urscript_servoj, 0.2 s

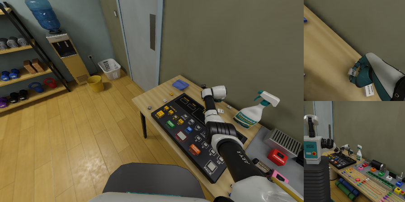R joints 48 14 37 -14 -55 41, 643 -443 21, 0 0 -100, 72 -69 0, 7, tips 15 31 124, 15 63 125, 7 43 72, -10 40 64, -21 39 58. Torso joints 399. Base. Camera 78 0 649, 66 4 -75, 5 -100 0
servoj([0.8388, 0.2417, 0.6542, -0.2437, -0.9661, 0.7112])
rq_move(235)
set_thumb([0.015, 0.031, 0.124])
set_index([0.015, 0.063, 0.125])
set_middle([0.007, 0.043, 0.072])
set_ring([-0.010, 0.040, 0.064])
set_little([-0.021, 0.039, 0.058])
set_torso([0.399])
set_base([0.000, 0.000, 0.0000])

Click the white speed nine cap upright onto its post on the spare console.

servoj([0.8238, 0.2534, 0.7863, -0.2074, -1.0771, 0.6631])
rq_move(255)
set_thumb([0.016, 0.041, 0.121])
set_index([0.017, 0.054, 0.122])
set_middle([0.007, 0.043, 0.069])
set_ring([-0.010, 0.040, 0.061])
set_little([-0.020, 0.039, 0.055])
set_base([0.000, 0.000, -0.0001])
